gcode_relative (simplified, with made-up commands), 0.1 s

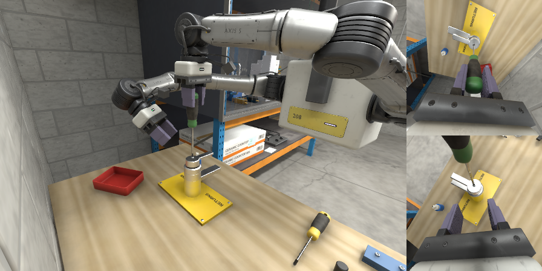R 588 -184 209, -50 50 -71, 70 71 0, 52. L 532 -121 323, 1 -2 -100, 95 30 0, 28. Base. Camera 804 343 426, -52 -78 -36, -84 55 2

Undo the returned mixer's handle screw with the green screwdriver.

T2 G91 G1 X-0.8 Y0.0 Z0.0 A0.3 B-0.1 C12.3 S0.1
